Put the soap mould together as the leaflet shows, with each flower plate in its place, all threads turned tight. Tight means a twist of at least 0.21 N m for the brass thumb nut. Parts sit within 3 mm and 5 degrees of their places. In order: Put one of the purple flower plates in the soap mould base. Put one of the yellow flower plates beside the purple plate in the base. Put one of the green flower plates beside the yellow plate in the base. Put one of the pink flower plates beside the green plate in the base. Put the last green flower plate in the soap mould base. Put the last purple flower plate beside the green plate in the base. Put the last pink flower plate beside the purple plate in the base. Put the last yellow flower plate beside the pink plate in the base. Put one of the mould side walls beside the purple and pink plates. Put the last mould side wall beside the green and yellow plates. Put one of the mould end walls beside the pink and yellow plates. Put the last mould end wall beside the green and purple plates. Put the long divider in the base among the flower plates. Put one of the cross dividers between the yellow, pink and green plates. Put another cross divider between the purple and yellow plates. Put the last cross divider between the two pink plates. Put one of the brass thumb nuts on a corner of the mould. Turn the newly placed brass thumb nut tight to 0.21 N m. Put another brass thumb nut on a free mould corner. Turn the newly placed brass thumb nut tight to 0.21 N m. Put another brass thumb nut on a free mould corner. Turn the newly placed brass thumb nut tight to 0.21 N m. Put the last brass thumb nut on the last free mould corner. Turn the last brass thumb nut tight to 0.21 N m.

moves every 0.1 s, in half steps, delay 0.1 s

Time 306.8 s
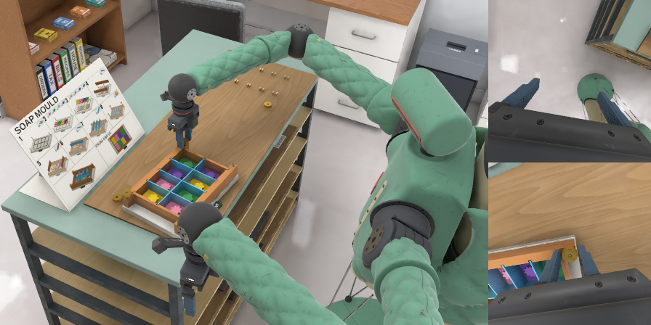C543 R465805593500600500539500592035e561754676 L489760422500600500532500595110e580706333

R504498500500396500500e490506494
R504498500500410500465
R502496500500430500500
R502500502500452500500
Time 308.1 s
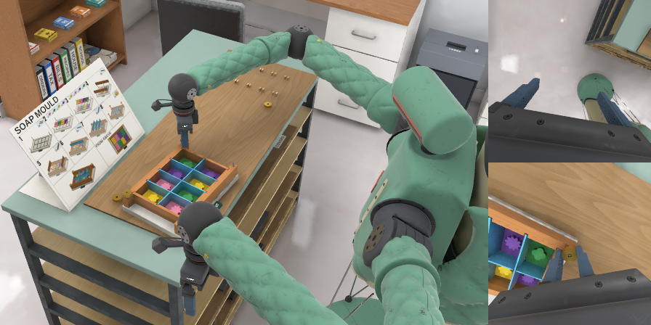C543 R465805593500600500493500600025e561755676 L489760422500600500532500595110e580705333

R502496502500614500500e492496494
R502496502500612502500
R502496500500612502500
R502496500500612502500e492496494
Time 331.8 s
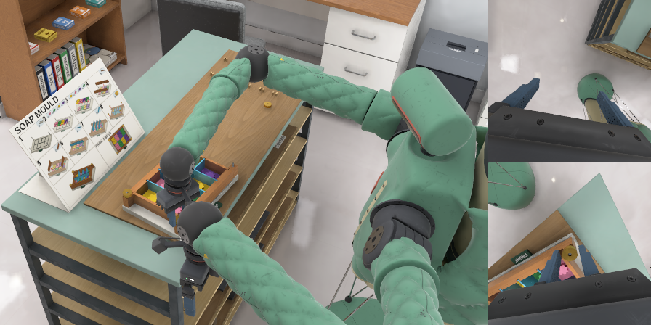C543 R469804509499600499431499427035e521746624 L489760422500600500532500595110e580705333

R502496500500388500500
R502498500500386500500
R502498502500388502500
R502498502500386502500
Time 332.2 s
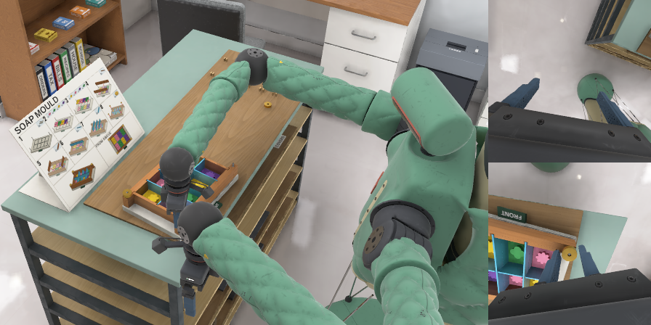C543 R469804508500600500505500400035e520748624 L489760422500600500532500595110e580705333

R502496502500386500500
R502496500502386500500
R502496500502386502500e496510494
R502498500500386502500
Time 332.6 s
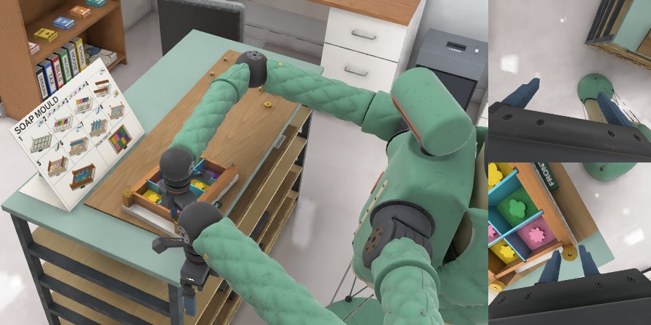C543 R468804509500600500576500435035e520751624 L489760422500600500532500595110e580705333

R502496502500386500500
R504498502502388500500
R504498502502386500500
R502498500500388500500
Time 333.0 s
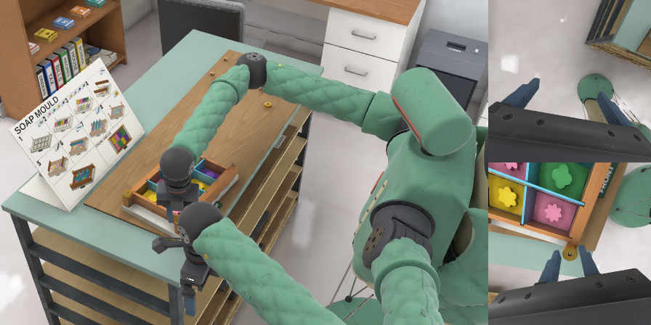C543 R468804509499600500599501510035e520752624 L489760422500600500532500595110e580705333

R502496500500388500500
R502496502502386500500
R502496502502386500500
R502496500500388500500
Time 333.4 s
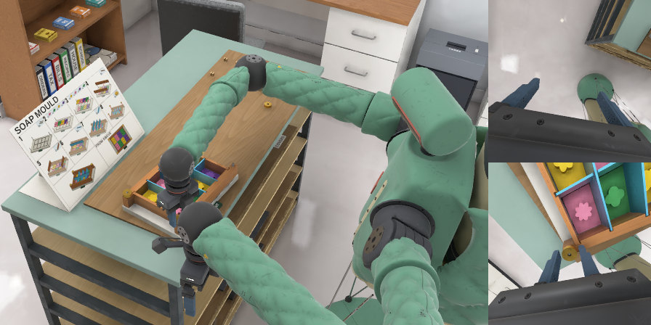C543 R468804509500600500561500579035e520754624 L489760422500600500532500595110e580705333

R502498500500386500500
R502498502500386502500
R502498502500386502500
R502496500502394500500
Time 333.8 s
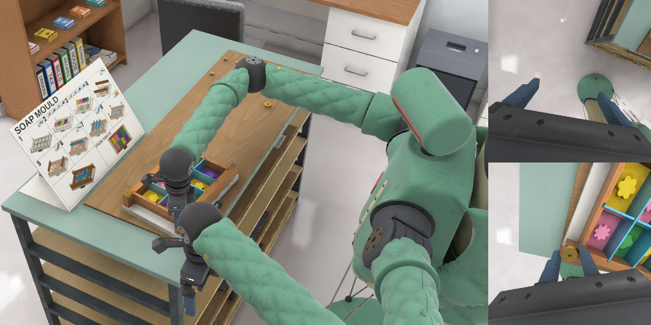C543 R468804508499600499486500599035e520756624 L489760422500600500532500595110e580705333

R502496500502408500465
R504496500500432500500
R504498502500454500500
R502498502500474500500
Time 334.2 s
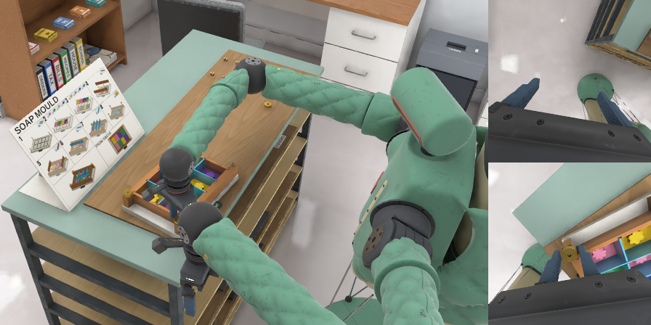C543 R468804508500600499428500570026e520757624 L489760422500600500532500595110e580705333

hold
hold
hold
hold
R502498502500544500500e496496492
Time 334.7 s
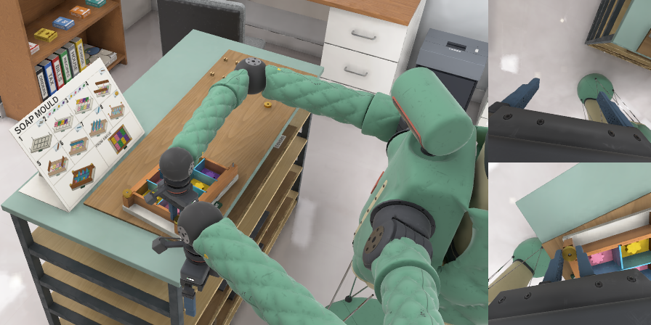C543 R468804508500600499421500561025e520757624 L489760422500600500532500595110e579705333

R502498502500590500500
R502498502500612500500
R502498502500616500500
R504498502498614500500
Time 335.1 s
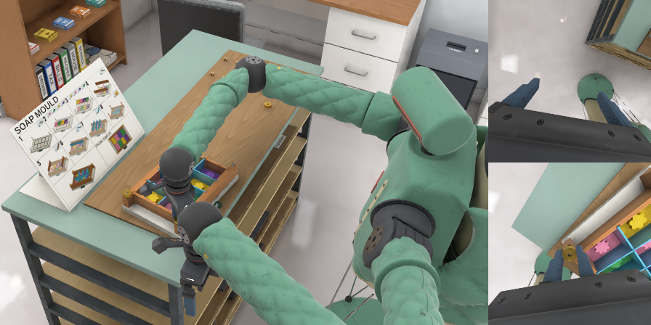C543 R468804508499600500460500592025e520755624 L489760422500600500532500595110e579705333

R504498500498614500500
R504498500498614500500
R504498500498612500500
R502498500498614500500e498492494
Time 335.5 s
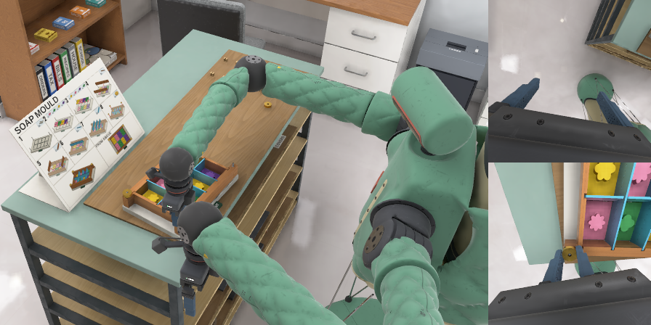C543 R468804509499600500538500592025e520754624 L489760422500600500532500595110e579705333

R502498500498614500500
R502498500498614502500
R502498500498612502500
R502498500498614502500
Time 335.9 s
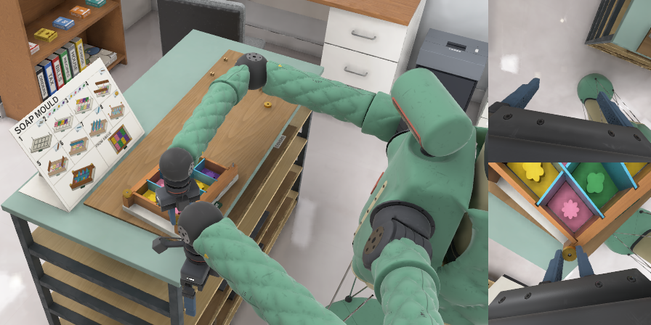C543 R468804509500600500593500536025e520752624 L489760422500600500532500595110e580706333

R502498500498616502500
R502498500498616502500
R500498500498612502500
R500498500498612502500
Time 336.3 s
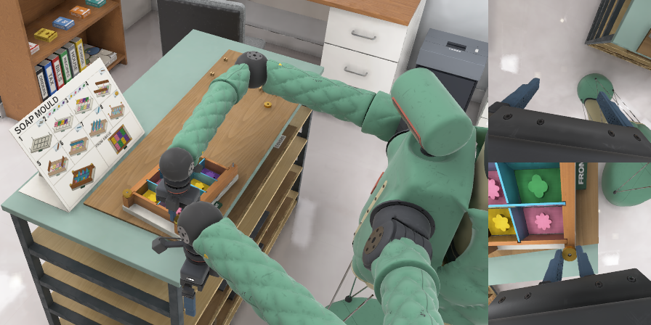C543 R469804509500600500590500456025e520751624 L489760422500600500532500595110e580706333

R500498500498614502500
R500498500498616502500
R500498500498612502500
R500498500498612502500
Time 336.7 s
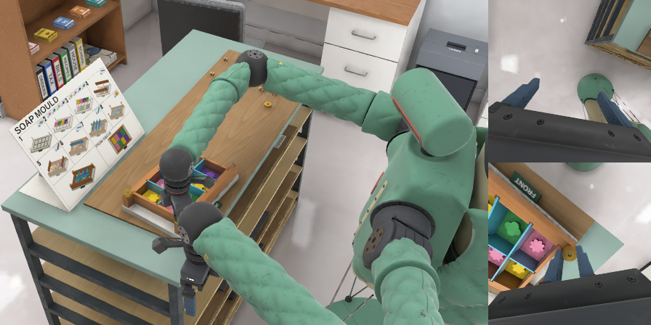C543 R469804509500600500531500405025e520749624 L489760422500600500532500595110e580706333

R500498500498614502500
R500498500498612502500e498488494
R500498502498614502500
R500498502498614502500
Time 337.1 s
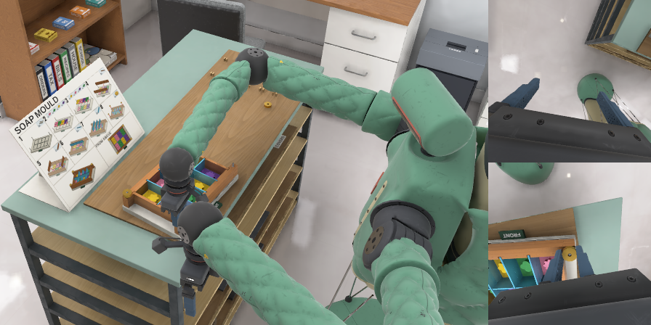C543 R469804508500600500453500412025e520747624 L489760422500600500532500595110e579705333

R500498502500614502500
R500498502500604502500
R500498502498590502510
R502498502498568502500
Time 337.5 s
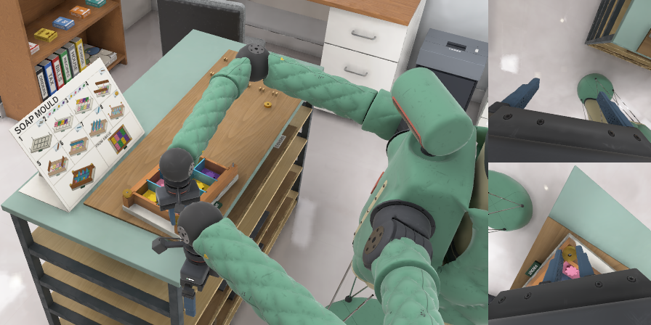C543 R468804508500600500404500472025e521744624 L489760422500600500532500595110e579705333

R502498502500546502500
R502498502500528500500
hold
hold
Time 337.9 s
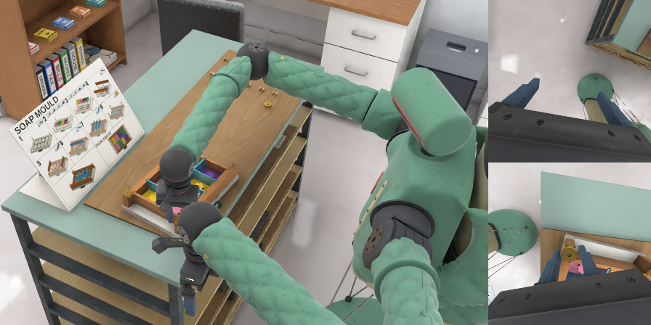C543 R468805508500600500400500509035e521743624 L489760422500600500532500595110e579705333

hold
hold
R502496500500454502500
R502496500500410502500
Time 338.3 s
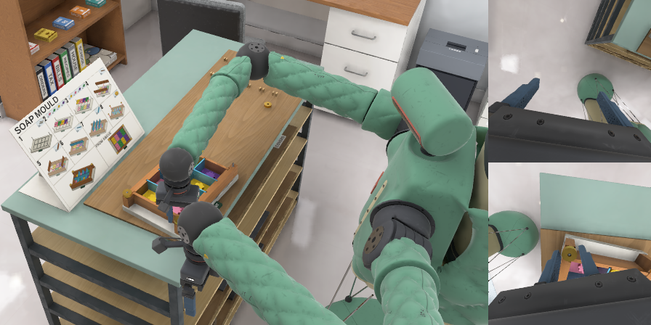C543 R468804508500600500400500508035e521743624 L489760422500600500532500595110e580705333

R502496502502388500500
R502498502502390500500
R502498500500388500500
R504498500500384500500
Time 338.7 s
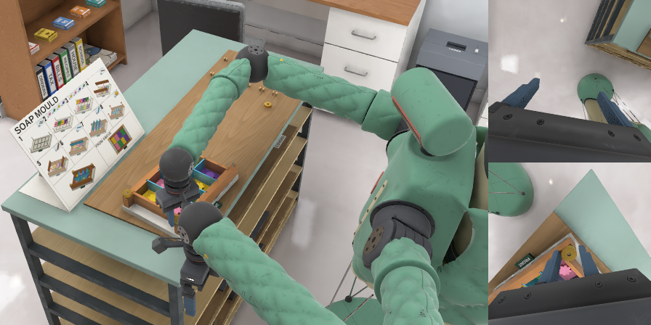C543 R468804508500600500424500435035e521745624 L489760422500600500532500595110e580705333

R502496502500386502500
R502496502500388502500
R504498502502390500500
R504498500502386500500e494510490
